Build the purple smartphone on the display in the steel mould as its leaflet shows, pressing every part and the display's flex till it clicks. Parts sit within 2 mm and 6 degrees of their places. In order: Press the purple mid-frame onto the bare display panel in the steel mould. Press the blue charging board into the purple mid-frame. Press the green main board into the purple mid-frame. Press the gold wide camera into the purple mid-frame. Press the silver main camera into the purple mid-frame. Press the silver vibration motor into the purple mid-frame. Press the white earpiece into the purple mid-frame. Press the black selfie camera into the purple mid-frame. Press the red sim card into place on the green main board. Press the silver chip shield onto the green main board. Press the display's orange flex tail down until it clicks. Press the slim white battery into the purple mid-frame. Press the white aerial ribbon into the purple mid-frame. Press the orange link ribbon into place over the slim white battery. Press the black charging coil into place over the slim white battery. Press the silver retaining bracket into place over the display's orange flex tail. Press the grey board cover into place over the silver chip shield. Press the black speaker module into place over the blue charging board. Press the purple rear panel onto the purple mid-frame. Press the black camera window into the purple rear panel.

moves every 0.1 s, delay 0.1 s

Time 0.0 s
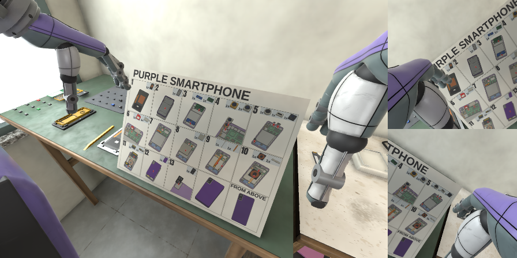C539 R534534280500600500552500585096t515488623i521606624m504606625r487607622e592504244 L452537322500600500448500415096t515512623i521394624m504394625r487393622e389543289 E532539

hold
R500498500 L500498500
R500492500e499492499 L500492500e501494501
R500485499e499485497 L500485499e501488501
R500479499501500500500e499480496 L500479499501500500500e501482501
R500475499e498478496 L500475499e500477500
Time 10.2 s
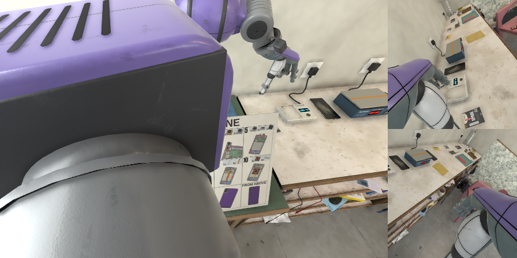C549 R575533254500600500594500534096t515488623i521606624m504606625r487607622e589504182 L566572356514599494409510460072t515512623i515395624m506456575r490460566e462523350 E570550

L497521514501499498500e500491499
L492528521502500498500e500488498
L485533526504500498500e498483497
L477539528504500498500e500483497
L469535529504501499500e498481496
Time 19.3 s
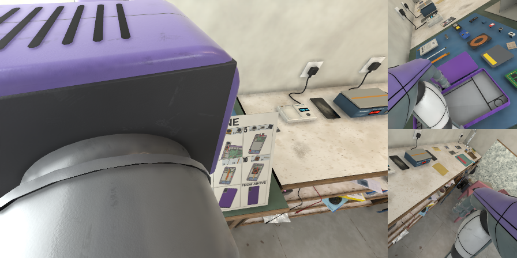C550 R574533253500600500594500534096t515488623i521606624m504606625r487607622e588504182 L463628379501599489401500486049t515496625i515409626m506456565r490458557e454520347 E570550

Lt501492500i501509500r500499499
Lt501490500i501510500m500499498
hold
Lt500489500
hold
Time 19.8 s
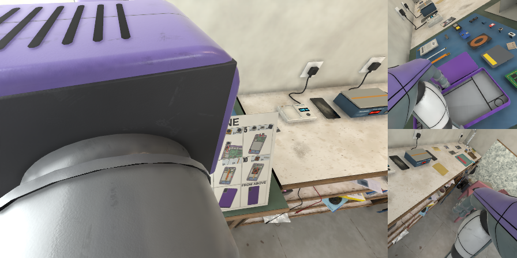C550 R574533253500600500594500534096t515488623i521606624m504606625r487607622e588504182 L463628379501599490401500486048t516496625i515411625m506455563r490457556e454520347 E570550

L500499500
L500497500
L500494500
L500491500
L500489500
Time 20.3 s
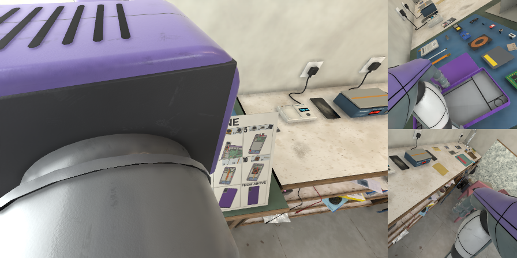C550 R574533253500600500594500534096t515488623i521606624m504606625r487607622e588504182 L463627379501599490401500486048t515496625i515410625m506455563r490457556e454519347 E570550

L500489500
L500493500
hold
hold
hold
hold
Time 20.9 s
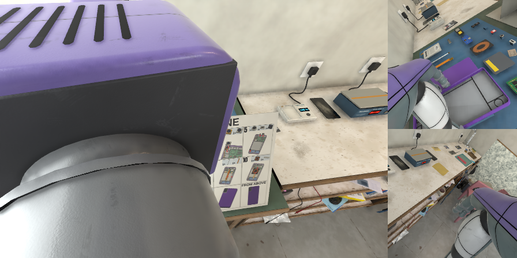C550 R574533253500600500594500534096t515488623i521606624m504606625r487607622e588504182 L463623379501599490401500486048t515496625i515410625m506455563r490457556e455515346 E570550

hold
L499500500
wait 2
L498491495t502490500i500510501
L495483487501500500500
L488485472502500500500
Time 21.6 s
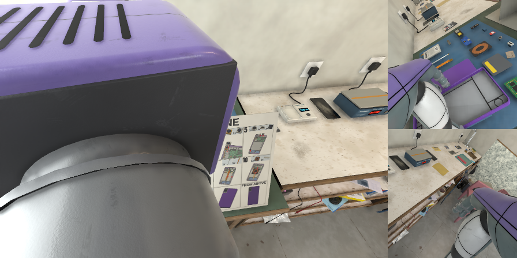C550 R574533253500600500594500534096t515488623i521606624m504606625r487607622e588504182 L462620377501599490401500486048t516495625i515410626m506455563r490457556e455514346 E570550

L481491457502500500500
L478496451502500500500
L478499451
L478500451501500500500t499490500
L478500450502500500500
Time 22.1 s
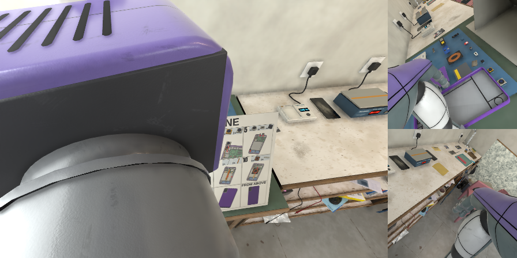C550 R574533254500600500594500534096t515488623i521606624m504606625r487607622e588504182 L452616353501600494401500486048t517496625i515410626m506455563r490457556e452503342 E570550

L478500449502501500500
L478501449501501501500
L478501449501500501500
L479500451502500500500e500523508
L478500451502500500500e506538514
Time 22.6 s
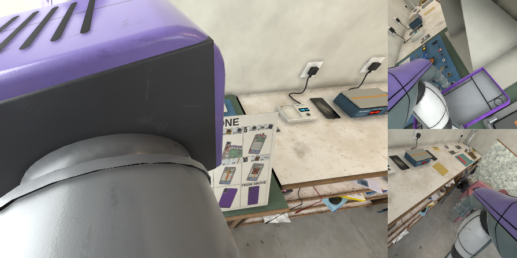C550 R574533253500600500594500534096t515488623i521606624m504606625r487607622e588504182 L440616326500600498401500485048t516496625i515410626m506455563r490457556e448505340 E570550

L477501451e504552513
L478502451502500501500e500560509
L480503454
L485506467
L493507484501501500500e493524496
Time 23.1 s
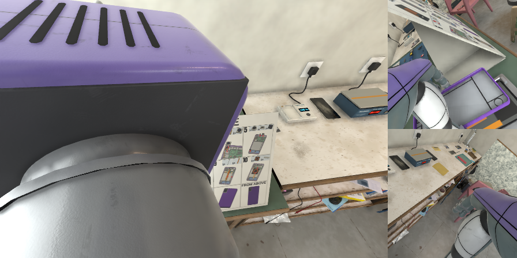C550 R574533253500600500594500534096t515488623i521606624m504606625r487607622e588504182 L429617300500600502401500485048t516496625i515410626m506455563r490457556e448533345 E570550

L497505493e495509497
hold
hold
hold
hold
L500502501496500499500
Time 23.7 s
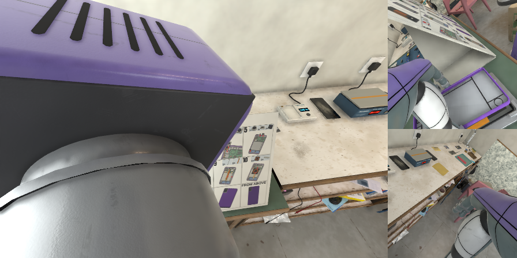C550 R574533253500600500594500534096t515488623i521606624m504606625r487607622e588504182 L427619297500600503401500486048t516496625i515410626m506455563r490457556e446539343 E570550

L500504502493500499500
L500504503492500499500
L500503502492500499500
L499502501495500500500
hold
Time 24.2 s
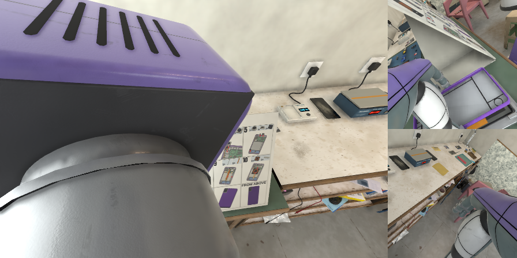C550 R574533253500600500594500534096t515488623i521606624m504606625r487607622e588504182 L427621298501600491401500486048t516496625i515410626m506455563r490457556e447537344 E570550

hold
hold
L501501500501500500500
L502502499503500500500
L502503499503500500500
L501504499
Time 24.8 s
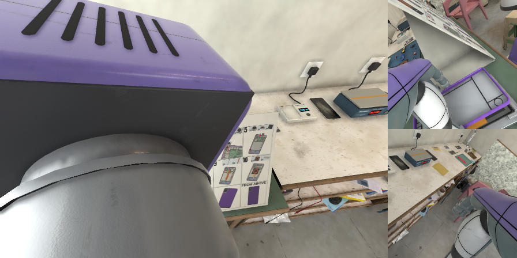C550 R574533253500600500594500534096t515488623i521606624m504606625r487607622e588504182 L428621298501600492401500486048t516496625i515410626m506455563r490457556e447537344 E570550

L500506500
L500506500
L500506500
L500505500
L500505500e496500500
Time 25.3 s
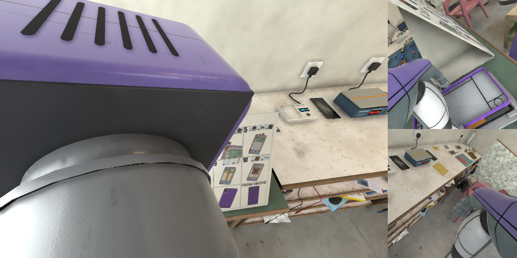C550 R574533253500600500594500534096t515488623i521606624m504606625r487607622e588504182 L428624298501600493401500486048t516496625i515410626m506455563r490457556e447540343 E570550

L500506500
L499505500
L501506500
L500506500
L500504500
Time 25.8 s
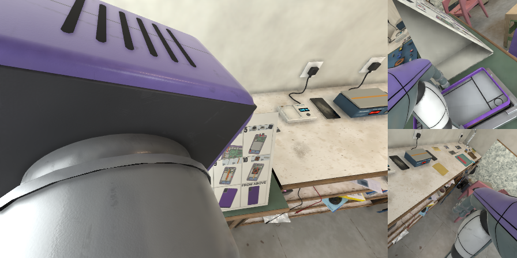C550 R574533253500600500594500534096t515488623i521606624m504606625r487607622e588504182 L428627298501600493401500486048t516496625i515410626m506455563r490457556e446541343 E570550

L500503500
hold
L500501500
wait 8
Lt499495500i500506500
Lt500499500i500501500
Lt500501500i500499500
Lt500501500i500498500
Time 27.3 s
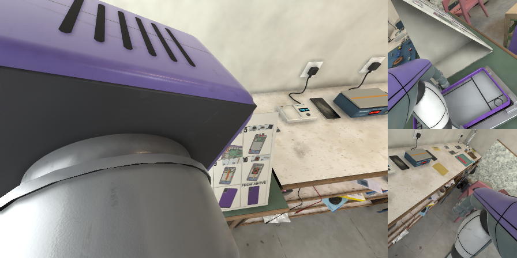C550 R574533253500600500594500534096t515488623i521606624m504606625r487607622e588504182 L428629298501600493401500486049t515496624i515410626m506455563r490457556e446542343 E570550

Lt500502500i500498500
Lt500503500i500498500
Li500498500
Lt500503500i500499500m500500501
Lt500503500i500499500m500501505r500502504
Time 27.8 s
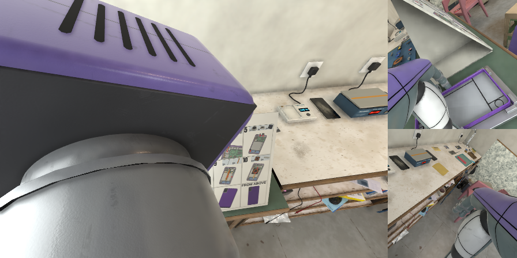C550 R574533253500600500594500534096t515488623i521606624m504606625r487607622e588504182 L428629298501600493401500486054t515500624i515406626m506455563r490457556e446542343 E570550

Lt500502500i500499500m500501506r500501505
Lm500500506r500501505
Li500499500m500500506r500501505
Lm500501505r500501505
Lm500501504r500501504
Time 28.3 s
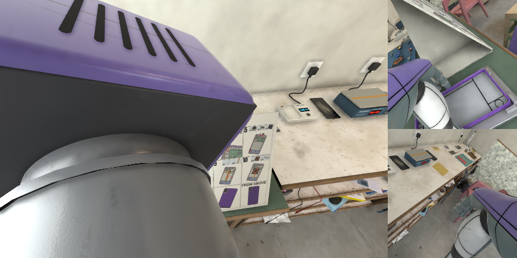C550 R574533253500600500594500534096t515488623i521606624m504606625r487607622e588504182 L428629298501600493401500486057t515502624i515405626m506456571r490459563e446542343 E570550

hold
hold
L500497500
L500495500
L500494500
L500494501499500498500t500497500i500502500
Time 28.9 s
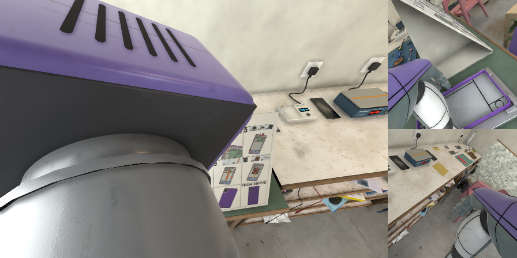C550 R574533253500600500594500534096t515488623i521606624m504606625r487607622e588504182 L428628297501600493401500486057t515502624i515404626m506456574r490460566e446541343 E570550

L501493501498500497500t500492500i500507500
L503492501497500497500t500489500i500511500
L506494501497500496500t500496500i501503500
L509497502497501496500i500499500
L511499503497501496500t500498500i500502500
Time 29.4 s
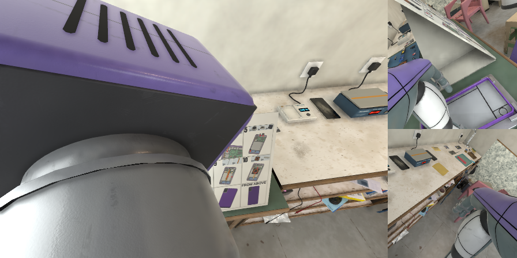C550 R574533253500600500594500534096t515488623i521606624m504606625r487607622e588504182 L429624298506599489401505486043t515493624i515413626m506456574r490460566e446539343 E570550

L512500502496500496500t500496500
L511502502496500496500t500499500i500500499
L509503502497500496500i500499500
L505505501498500497500t500496500i500504500r500500499
L502506501498500498500t500499500i500503500r500501500
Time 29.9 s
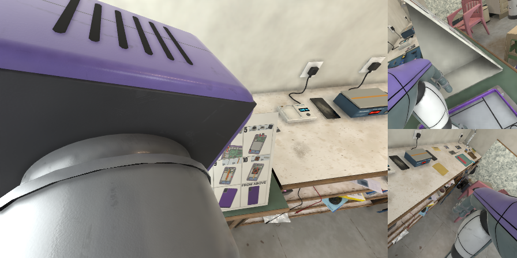C550 R574533253500600500594500534096t515488623i521606624m504606625r487607622e588504182 L435624299513598483402511486043t515492625i515413625m506456574r490460566e448537344 E570550

L501504500499500499500t500498500i500503500r500501500
L500503500t500501500i500499500r500500501
L500503500
hold
L500502500t499501500
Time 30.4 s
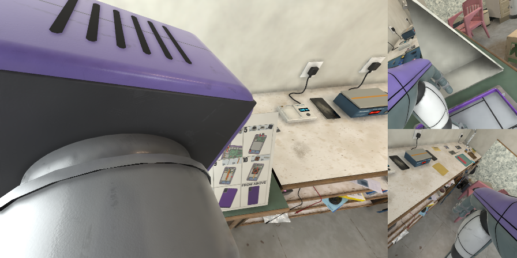C550 R574533253500600500594500534096t515488623i521606624m504606625r487607622e588504182 L436627299515597481402513486039t516490625i515416625m506456574r490460566e447539344 E570550

hold
hold
L501490501t499496500i500505500
L503479505
L513476518t500496500i500505500
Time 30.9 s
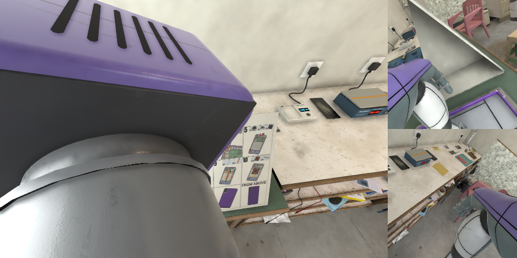C550 R574533254500600500594500534096t515488623i521606624m504606625r487607622e588504182 L436624299515597482402512486037t515489625i515418625m506456574r490460566e448538344 E570550

L524479532499500501500t500497500i500504500
L531488540t500499500i500502500
L535496541499500501500t500497500i500504500m500500498r500500498
L539499538499500501500t500501500i500501500m500500501r500500499
L541500534499500502500t500496500i500504500m500500499r500500499
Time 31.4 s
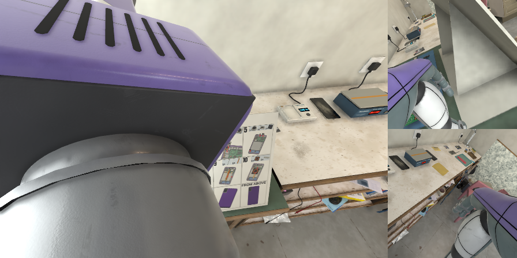C550 R574533254500600500594500534096t515488623i521606624m504606625r487607622e588504182 L451617318513597480401510486030t515485625i515423626m506456573r490460565e456516347 E570550

L545500532499500502500t500499500i500499500m500500501r500500501
L547499529499500501500
L548499528499500501500m500500501
L548499528
L547499527500500501500
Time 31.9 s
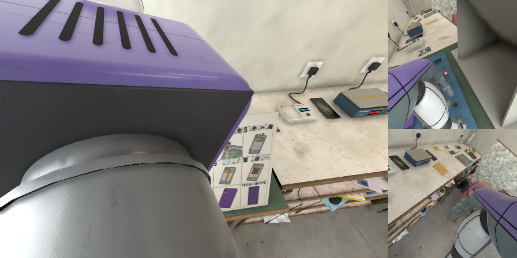C550 R574533253500600500594500534096t515488623i521606624m504606625r487607622e588504182 L476617335509597477401506487029t515483625i515423626m506456574r490460566e463503345 E570550

L548500527500500501500
L549500528500500501500
L547500527499500501500
L546500526499500501500
L547501527500499501500
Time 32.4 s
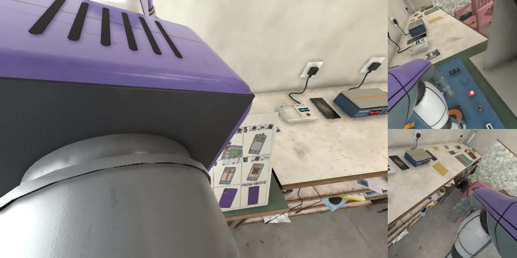C550 R574533253500600500594500534096t515488623i521606624m504606625r487607622e588504182 L503617350506597476401503487029t515483625i515423626m506456574r490460566e468501345 E570550

L544508525500499501500
L538515522499500501500
L522518513500500501500e510521507
L508516505
L501509501
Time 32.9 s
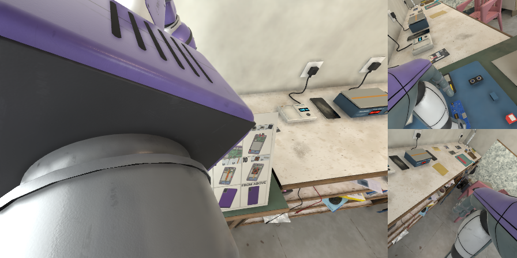C550 R574533253500600500594500534096t515488623i521606624m504606625r487607622e588504182 L521623360504597474401500487029t515483625i515423626m506456574r490460566e475510349 E570550

hold
hold
hold
L499503499
L498505499
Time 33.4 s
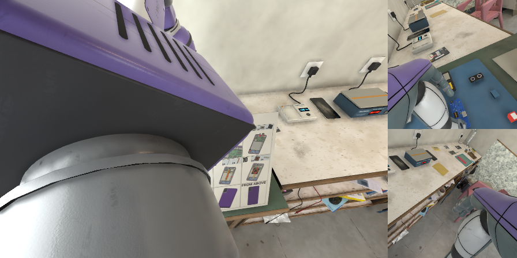C550 R574533253500600500594500534096t515488623i521606624m504606625r487607622e588504182 L521625360504597475401501486029t515483625i515423626m506456574r490460566e475512350 E570550

L498506500
L499506500
L500505500
hold
L500501500
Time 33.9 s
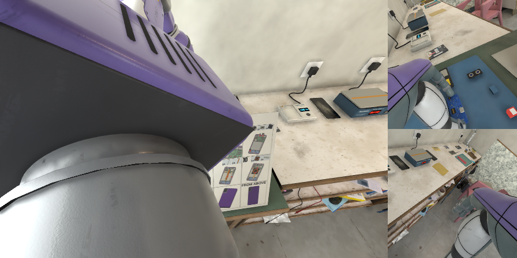C550 R574533253500600500594500534096t515488623i521606624m504606625r487607622e588504182 L520627360504597475401501487029t515483625i515423626m506456574r490460566e474515350 E570550

Lt500499500i500501500
Lt500495499i500505499m500500499r500500499
Lt500497500i500503500m499500500r500501500
Lt500497500i500503500m499500500r500500499
Lt500497500i500503500m500500498r500500498
Lt500496500i500504500m501500497
Lr500500497
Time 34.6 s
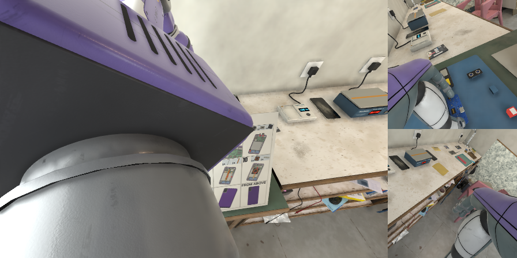C550 R574533253500600500594500534096t515488623i521606624m504606625r487607622e588504182 L520628360504597475401501486024t515480624i515426625m506457573r490460565e473515350 E570550

Lm500500497r500499498
Lr500499498
hold
hold
L500499500
L500498500
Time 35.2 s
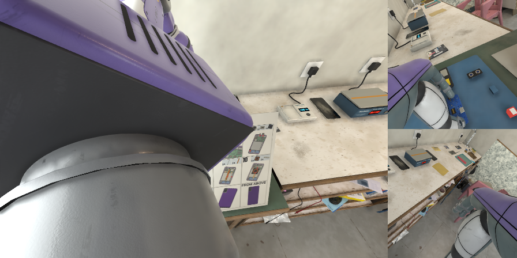C550 R574533253500600500594500534096t515488623i521606624m504606625r487607622e588504182 L520628360504597475401501486023t515480625i515426626m506456569r490459562e473515350 E570550

L500495500
L500492500
L501489500
L500488500
L500492500
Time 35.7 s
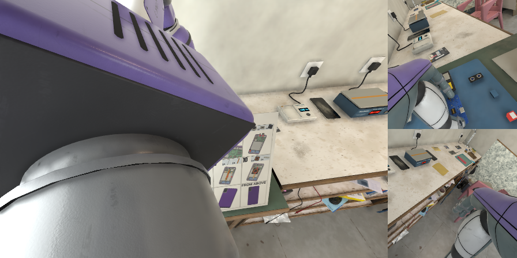C550 R574533253500600500594500534096t515488623i521606624m504606625r487607622e588504182 L521623360504597475401501486023t515480625i515426626m506456569r490459562e474512350 E570550

hold
hold
hold
L497493498
L492486496
L481486490
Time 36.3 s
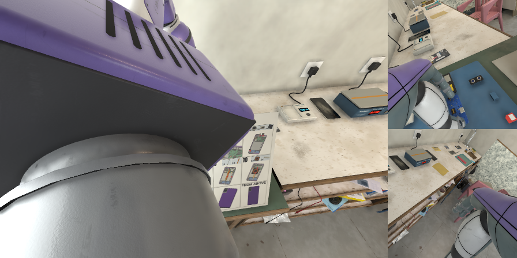C550 R574533253500600500594500534096t515488623i521606624m504606625r487607622e588504182 L520621360504597475401501486023t515480625i515426626m506456569r490459562e475508349 E570550

L469491484
L463495482499500499500
L462499482e490492496
L462500481e493494497
L462500481500500500500e492496497
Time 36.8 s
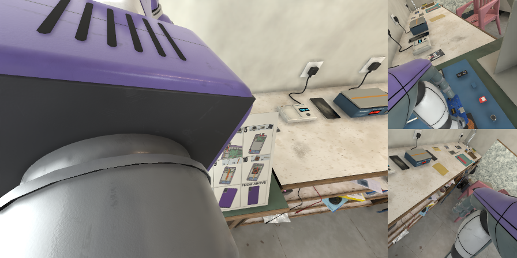C550 R574533253500600500594500534096t515488623i521606624m504606625r487607622e588504182 L504616352506597475401502486023t515480625i515426626m506456569r490459562e469501346 E570550

L462501481500500499500e492499498
L463501481
L463500482
L462500482500501500500
L462500481500501499500
